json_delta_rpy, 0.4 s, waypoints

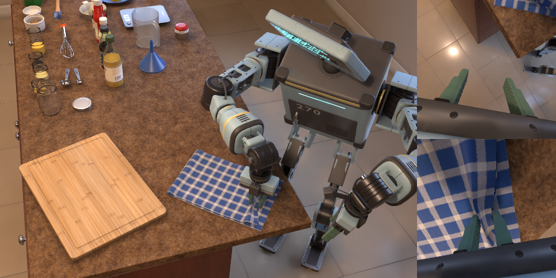R 588 -51 16, 1 0 -100, -3 100 0, 23. L 663 198 128, 0 -34 -94, -100 0 0, 61. Camera 1617 272 1273, -66 -32 -68, -47 88 3

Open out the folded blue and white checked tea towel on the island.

{"right": {"position": {"x": 0.4, "y": -10.6, "z": -0.8}, "rotation": {"roll": 0.1, "pitch": 0.1, "yaw": 0.0}, "grip": 0.07}, "left": {"position": {"x": 0.1, "y": 0.0, "z": -0.1}}}
